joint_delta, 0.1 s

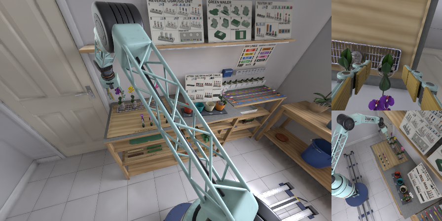R joints -25 50 71 -9 45 31, 978 407 181, 26 0 -96, 0 100 0, 78. Torso joints 155. Camera 60 189 744, 74 -18 -65, -24 -97 0

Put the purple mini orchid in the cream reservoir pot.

R507533464504501490500
